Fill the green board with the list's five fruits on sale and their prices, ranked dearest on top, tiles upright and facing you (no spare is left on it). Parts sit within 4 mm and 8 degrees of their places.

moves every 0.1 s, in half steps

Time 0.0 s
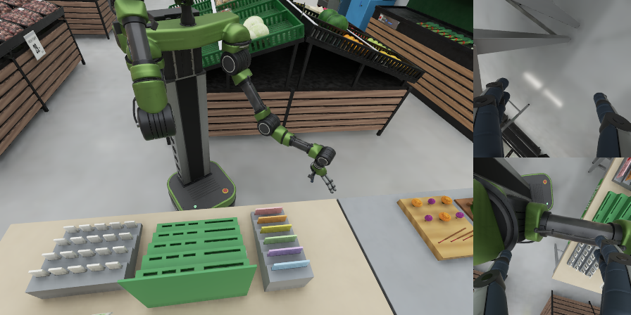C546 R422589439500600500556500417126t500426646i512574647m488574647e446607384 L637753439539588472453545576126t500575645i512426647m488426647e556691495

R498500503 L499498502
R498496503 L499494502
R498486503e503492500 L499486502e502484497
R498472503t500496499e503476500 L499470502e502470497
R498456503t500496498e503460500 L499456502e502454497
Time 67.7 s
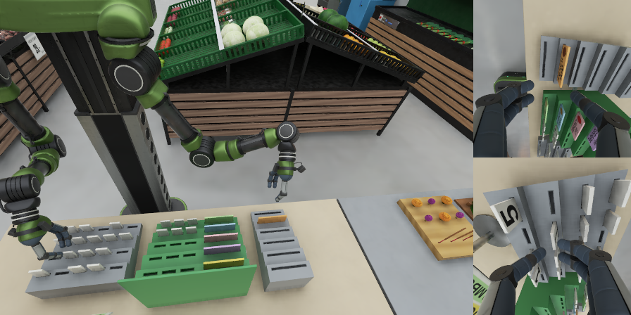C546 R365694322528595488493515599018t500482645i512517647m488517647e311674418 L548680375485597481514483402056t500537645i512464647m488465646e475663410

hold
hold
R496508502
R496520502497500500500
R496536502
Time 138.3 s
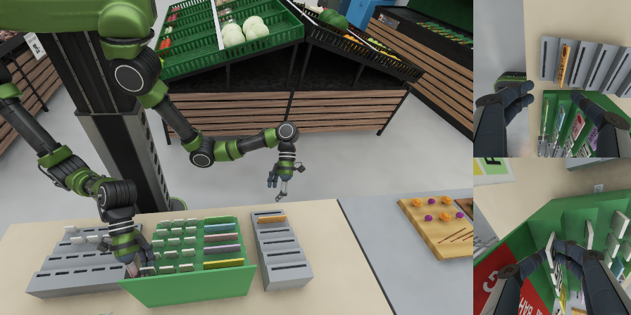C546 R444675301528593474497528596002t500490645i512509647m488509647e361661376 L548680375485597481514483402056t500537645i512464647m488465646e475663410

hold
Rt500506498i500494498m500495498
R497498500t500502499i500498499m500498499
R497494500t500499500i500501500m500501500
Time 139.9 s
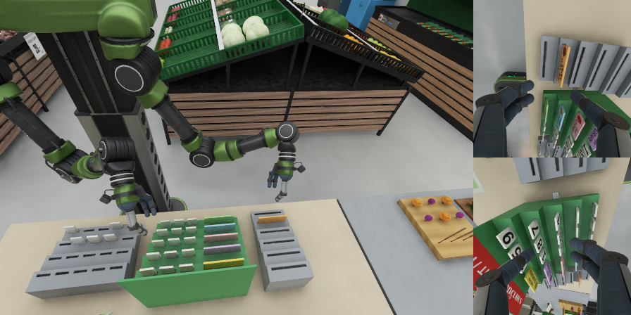C546 R438663334528594480495522597055t500463646i512536647m488535647e357666387 L548680375485597481514483402056t500537645i512464647m488465646e475663410

R474494635512496502500
R474496635512496502500
R475498634509498502500
R477502622507498501500
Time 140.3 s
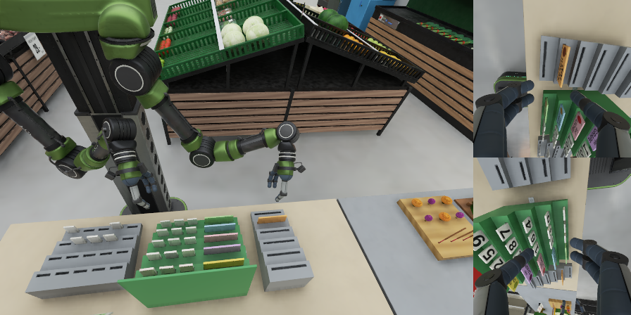C546 R435663354528595485493517598056t500463646i512536647m488536647e353668395 L548680375485597481514483402056t500537645i512464647m488465646e475663410

R479504606504500501500
R484512574
R488516547
R493518522
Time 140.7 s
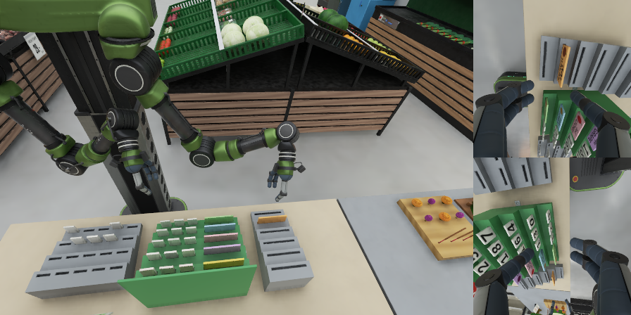C546 R432665369527595487493516599056t500463646i512536647m488536647e350670400 L548680375485597481514483402056t500537645i512464647m488465646e475663410

R497516510
hold
hold
hold
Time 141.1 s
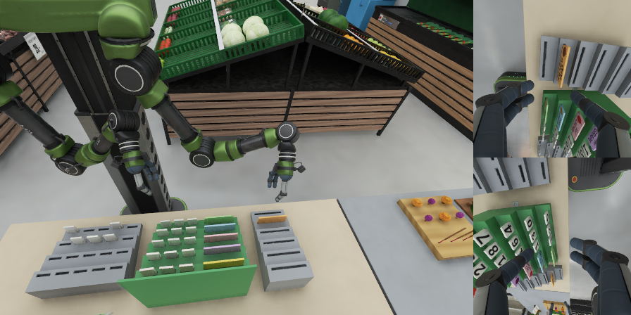C546 R432667369527595487493515599056t500463646i512536647m488536647e349670400 L548680375485597481514483402056t500537645i512464647m488465646e475663410

hold
hold
hold
hold
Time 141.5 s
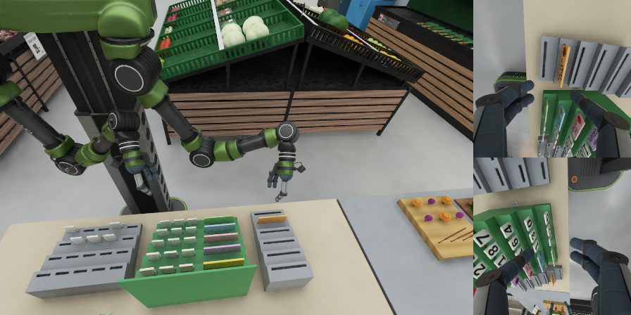C546 R432667369527595487493515599056t500463646i512536647m488536647e349670400 L548680375485597481514483402056t500537645i512464647m488465646e475663410

hold
hold
hold
hold
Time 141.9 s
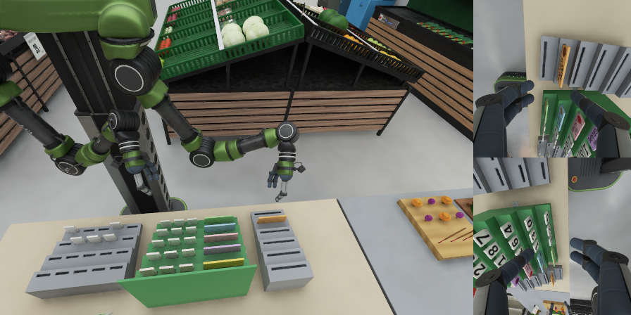C546 R432667369527595487493515599056t500463646i512536647m488536647e349670400 L548680375485597481514483402056t500537645i512464647m488465646e475663410

done
